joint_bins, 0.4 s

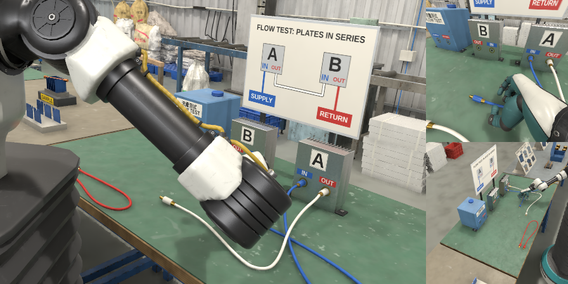R joints -25 52 105 27 -28 75, 411 -430 857, 34 45 -83, 80 -61 0, 14, tips 17 26 107, 18 68 108, 6 43 75, -10 40 66, -21 39 59. Torso joints 399. Base. Camera -549 -423 1347, 94 5 -33, 8 -99 7

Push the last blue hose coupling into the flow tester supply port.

160 86 121 119 91 87 38 128 128 128 128 128 128 128 128 128 128 128 128 128 128 128 128 128 128 128
